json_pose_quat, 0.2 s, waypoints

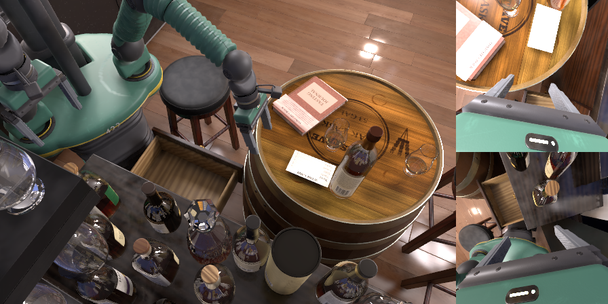R 359 -119 547, 0 0 -100, 31 -95 0, 110. L 608 308 333, 30 8 -95, 40 -92 5, 88. Base. Camera 979 -86 1172, -41 30 -86, 64 77 -4
{"right": {"position": [0.359, -0.119, 0.547], "rotation": [0.000, -0.988, -0.156, 0.001], "gripper": 0.110}, "left": {"position": [0.608, 0.308, 0.333], "rotation": [0.008, -0.966, -0.205, -0.154], "gripper": 0.088}, "base": [0.000, 0.000, 0.000]}

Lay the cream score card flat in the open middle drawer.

{"right": {"position": [0.359, -0.118, 0.547], "rotation": [0.001, -0.988, -0.156, 0.001]}, "left": {"position": [0.662, 0.325, 0.335], "rotation": [0.026, -0.960, -0.206, -0.187]}}
